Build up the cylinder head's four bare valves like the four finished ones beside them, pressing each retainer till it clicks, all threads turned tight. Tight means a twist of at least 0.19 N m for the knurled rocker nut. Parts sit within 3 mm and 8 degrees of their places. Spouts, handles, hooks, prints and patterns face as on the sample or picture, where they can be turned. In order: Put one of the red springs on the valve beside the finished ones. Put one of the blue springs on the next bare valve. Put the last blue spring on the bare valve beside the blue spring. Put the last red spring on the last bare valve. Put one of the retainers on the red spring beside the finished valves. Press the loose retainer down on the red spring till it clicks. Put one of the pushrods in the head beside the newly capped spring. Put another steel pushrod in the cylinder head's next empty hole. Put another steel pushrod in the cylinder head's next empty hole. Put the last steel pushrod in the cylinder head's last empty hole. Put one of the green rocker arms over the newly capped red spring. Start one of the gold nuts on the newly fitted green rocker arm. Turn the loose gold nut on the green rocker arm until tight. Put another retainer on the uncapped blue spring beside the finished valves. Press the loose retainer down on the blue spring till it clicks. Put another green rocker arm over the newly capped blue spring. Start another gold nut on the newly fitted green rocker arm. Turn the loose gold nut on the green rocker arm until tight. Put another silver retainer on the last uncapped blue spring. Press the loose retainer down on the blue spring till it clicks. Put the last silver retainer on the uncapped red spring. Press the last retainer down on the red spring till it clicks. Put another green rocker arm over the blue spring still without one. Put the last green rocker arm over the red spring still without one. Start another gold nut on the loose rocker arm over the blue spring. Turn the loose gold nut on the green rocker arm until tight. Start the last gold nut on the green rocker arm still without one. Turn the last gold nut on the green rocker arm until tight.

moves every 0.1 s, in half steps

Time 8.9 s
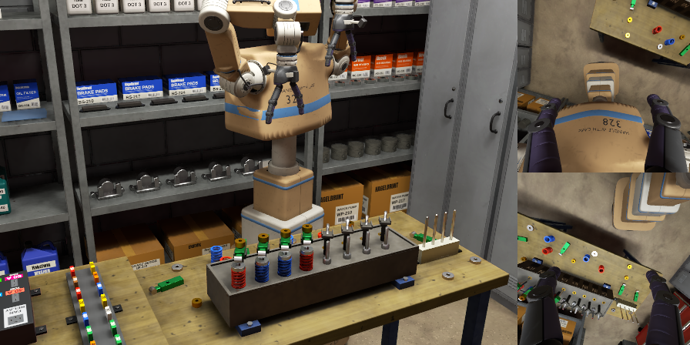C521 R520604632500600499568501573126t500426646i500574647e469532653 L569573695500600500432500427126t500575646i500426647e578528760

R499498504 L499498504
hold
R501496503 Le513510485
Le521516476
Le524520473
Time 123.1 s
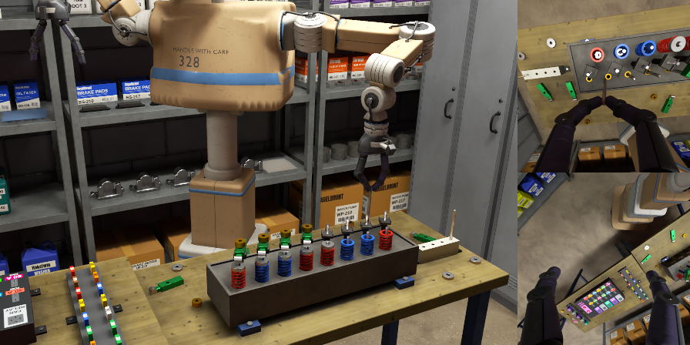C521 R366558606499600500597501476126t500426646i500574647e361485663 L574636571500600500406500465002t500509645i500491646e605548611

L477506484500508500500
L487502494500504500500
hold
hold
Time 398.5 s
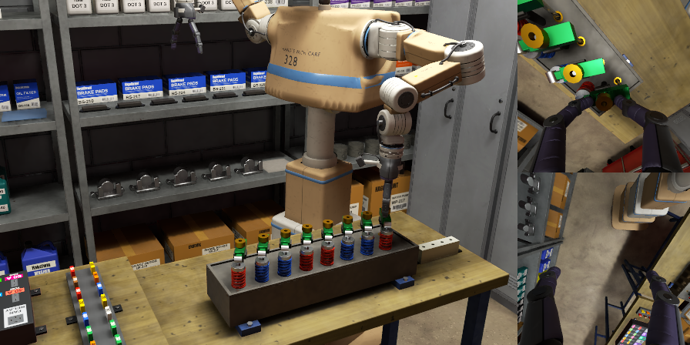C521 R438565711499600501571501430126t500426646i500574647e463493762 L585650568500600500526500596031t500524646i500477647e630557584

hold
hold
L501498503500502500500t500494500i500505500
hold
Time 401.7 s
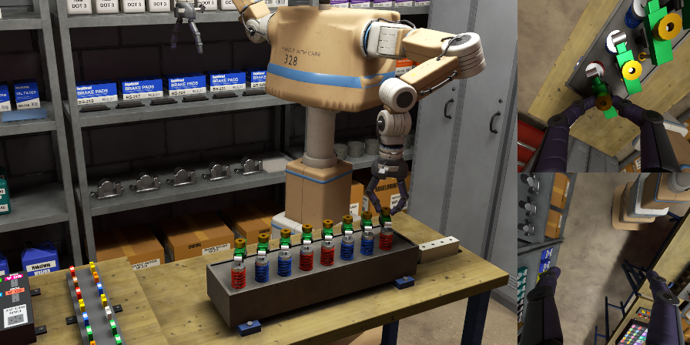C521 R438565711499600501571501430126t500426646i500574647e462492762 L585651568500600500414500551019t500518646i500482646e628552583

L501496503500580500500
L501496503500548500500
L502496501500534500500
L502496501500530500500
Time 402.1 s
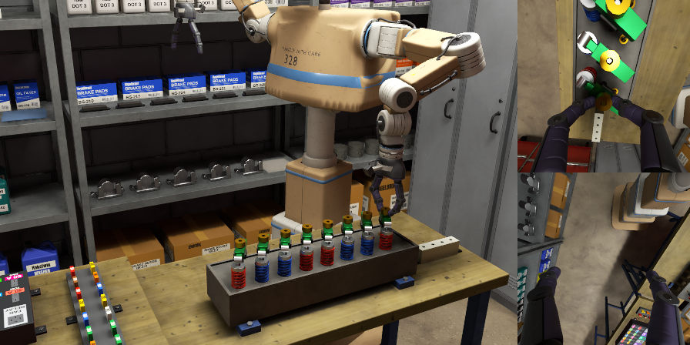C521 R438565711499600501571501430126t500426646i500574647e462492762 L585651568500600500445500583019t500518646i500482646e628552583

L501496503500530500500
L501496503500530500500
Re496500495 L498498503500530500500e482474495
L501496503500522500500e476458493
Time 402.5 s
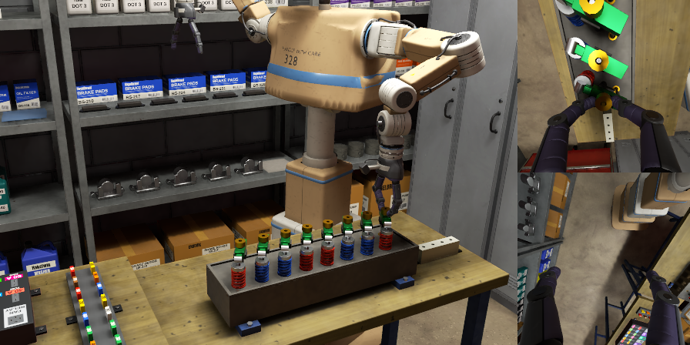C521 R438565711499600501571501430126t500426646i500574647e462492762 L585651568500600500465500594019t500518646i500482646e627550582

L502496501500510500500
hold
hold
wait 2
Lt500488495i500517493
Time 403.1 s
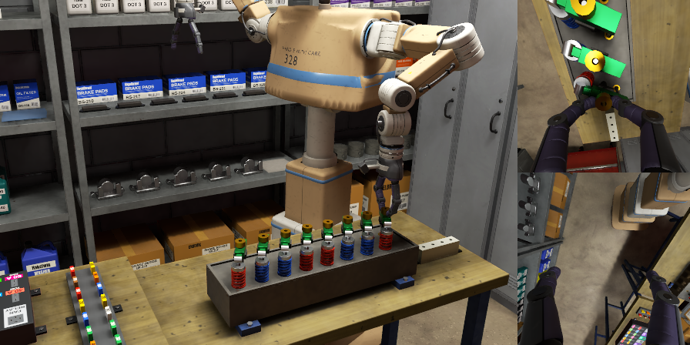C521 R438565711499600500571501430126t500426646i500574647e462492762 L585651568500600500469500595019t500518646i500482646e625547582

L501496503500496500500t500496499i500506498
L501496503499482502500t500501500i500499500e502508501
L501496503499464502500t500503500i500497500e511520502
L501496503500430500500t500504500i500496500e511530502
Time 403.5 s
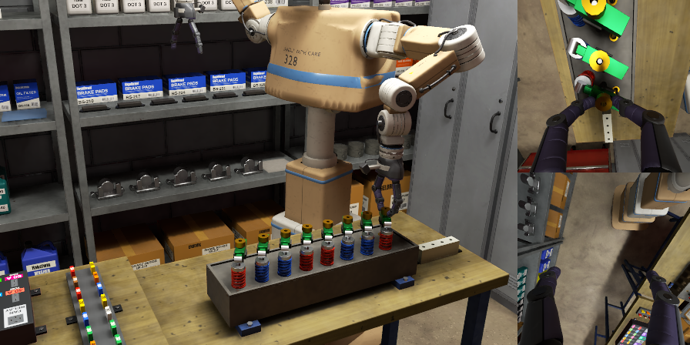C521 R438565711500600501571501430126t500426646i500574647e462493762 L585651568500600500456500590023t500520646i500480647e627549583

L503498502500400500500
L503498502500386500500t500502500
L501496503500384500500
L499496504500380500500t500501500i500499500
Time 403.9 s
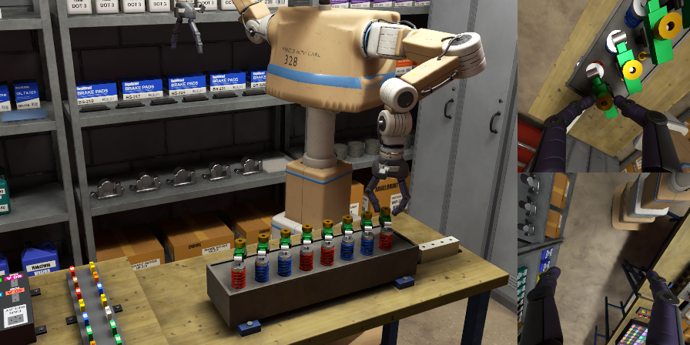C521 R438565711499600500571501430126t500426646i500574647e463493762 L586651568500600500409500542029t500523646i500477647e629553583

L501498503500382500500
L501498503500382500500e495500497
L501498503500380500500
L499496502500380500500
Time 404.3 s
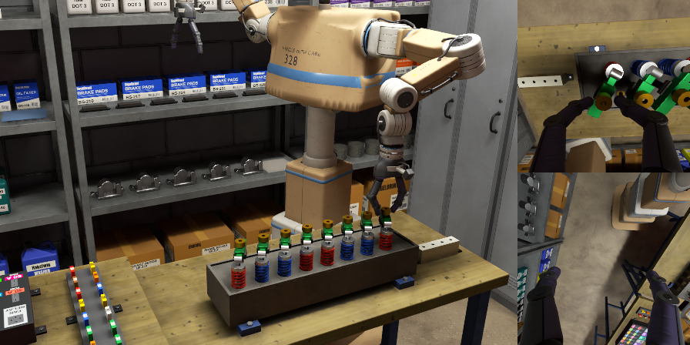C521 R438565711499600501571501430126t500426646i500574647e462492762 L585651568500600500415500448031t500524646i500477647e629553583

L501496503500382500500
L501496503500382500500
L501498503500382500500
L501498503500380500500
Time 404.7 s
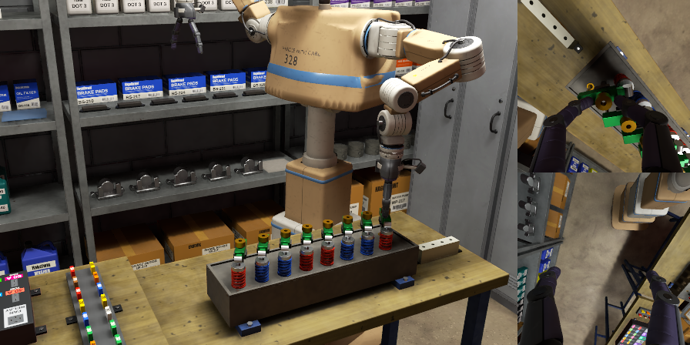C521 R438565711499600501571501430126t500426646i500574647e462492762 L585651568500600500485500401031t500524646i500477647e630555583

L501496503500382500500e495496497
L501496503500382500500
L499496502500380500500
L501498503500382500500
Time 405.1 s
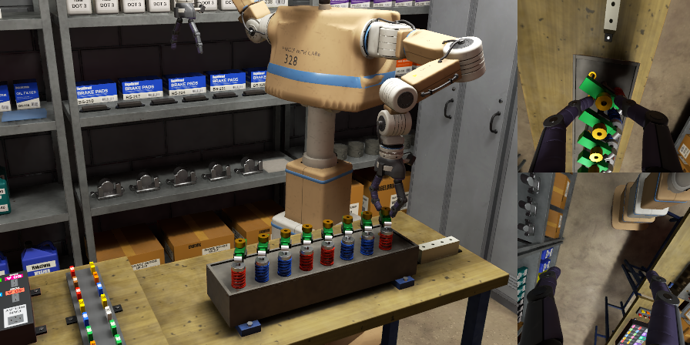C521 R438565711499600500571501430126t500426646i500574647e462493762 L585651568500600500566500425031t500524646i500477647e630555583

L501498503500382500500e497498498
L501496503500382500500
L499496502500382500500
L501496503500382500500
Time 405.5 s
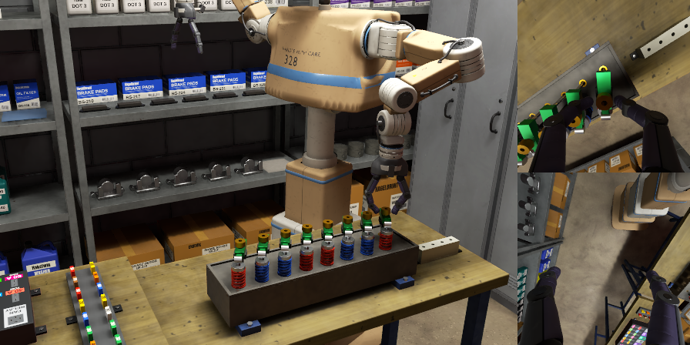C521 R438565711499600500571501430126t500426646i500574647e462493762 L585651568500600500600500502031t500524646i500477647e629555583

L501498503500380500500
L502498504500382500500
L501496503499390502500
L501496503499430502500
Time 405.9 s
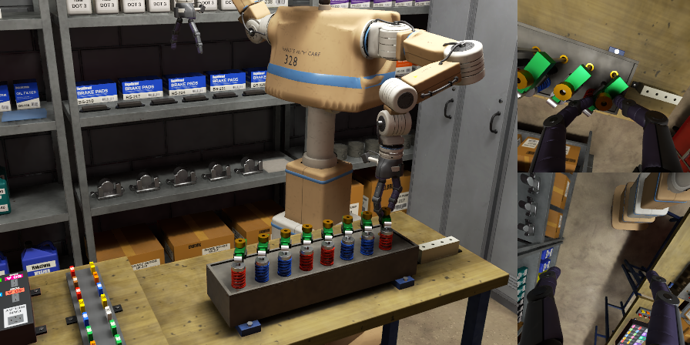C521 R438565711499600501571501430126t500426646i500574647e462493762 L585651568500600500571500571031t500524646i500477647e630557584

L501498503500474500500
hold
hold
L501496503t500494500i500505500
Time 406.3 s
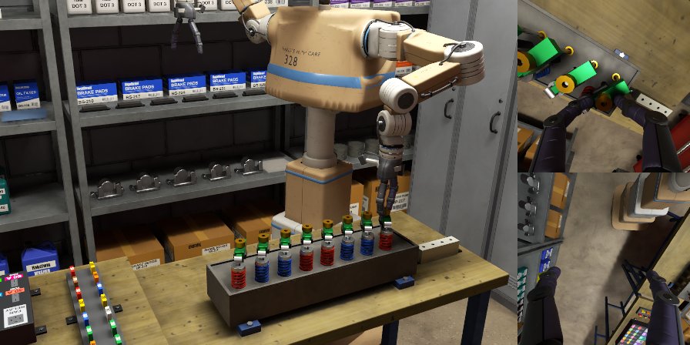C521 R438565711499600500571501430126t500426646i500574647e462493762 L585651568500600500554500584031t500524646i500477647e630557584

L501496503500504500500
Lt500494500i500505500
L502496501498508499500t500500499i500505500
L499496502498522499500t500490496i500513495e492494497
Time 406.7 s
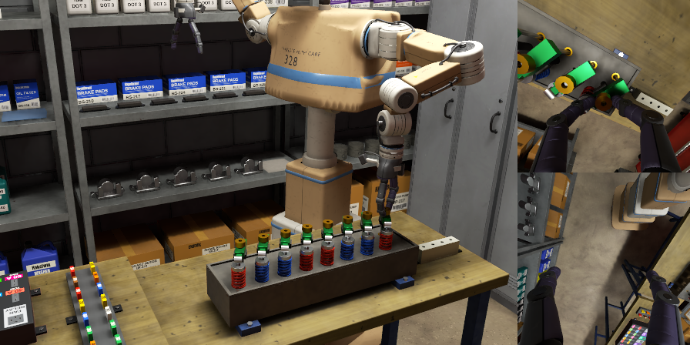C521 R438565711499600500571501430126t500426646i500574647e462493762 L585650568500600500557500582022t500520647i500481647e630557584

L499498502500542500500t500472486i500538479
L501498503500572500500t500458472i500553456
L501496503500598500500t500455467i500555449
L499496502500610500500
